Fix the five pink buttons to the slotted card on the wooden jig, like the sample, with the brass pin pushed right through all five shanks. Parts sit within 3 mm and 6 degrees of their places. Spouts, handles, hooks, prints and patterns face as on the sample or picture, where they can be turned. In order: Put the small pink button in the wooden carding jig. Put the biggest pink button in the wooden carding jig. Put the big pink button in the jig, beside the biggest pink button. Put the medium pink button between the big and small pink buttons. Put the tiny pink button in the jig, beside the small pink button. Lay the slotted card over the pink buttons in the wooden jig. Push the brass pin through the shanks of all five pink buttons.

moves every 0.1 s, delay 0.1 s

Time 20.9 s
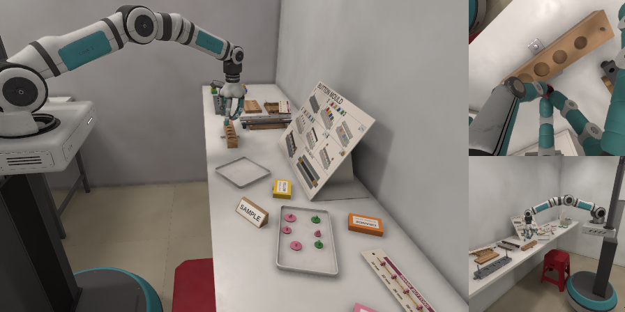C528 R494611557500600500599500510007t500487646i605466635m507509647r493509647l395466635e424515490

R500498497 B501517500
hold
hold
hold
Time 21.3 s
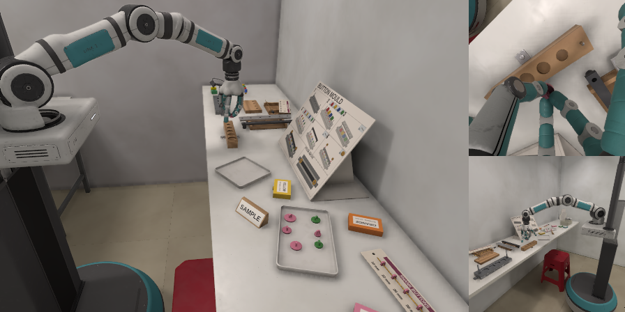C528 R494611561500600500599500510007t500487646i605466635m507509647r493509647l395466635e423515494

hold
hold
hold
hold
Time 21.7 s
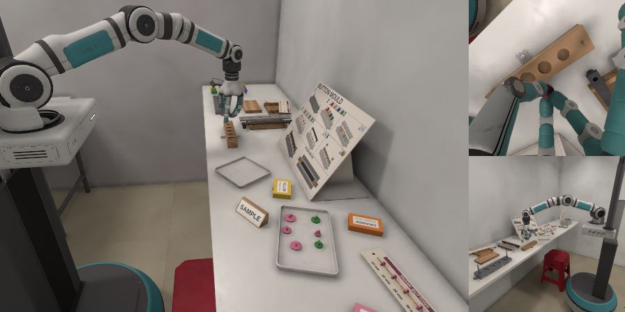C528 R493611561500600500599500510007t500487646i605466635m507509647r493509647l395466635e423515494

hold
R495507499
R492515500
R492520500
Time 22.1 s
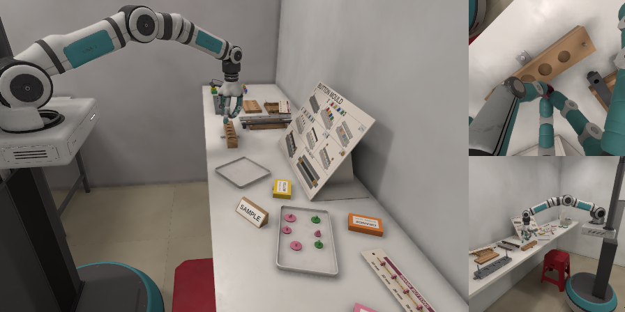C528 R492613561500600500599500510007t500487646i605466635m507509647r493509647l395466635e423515494

R495519500500499500500
R497517500
R498514499
R499510499r502499499
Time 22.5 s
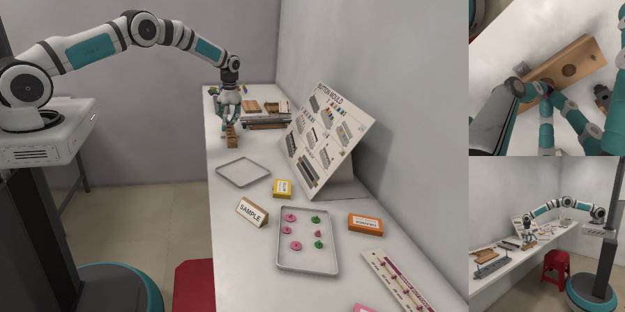C528 R491622562500600500599500511007t500487646i605466635m507509647r493509647l395466635e423519496

R500507499
R499504499
hold
hold
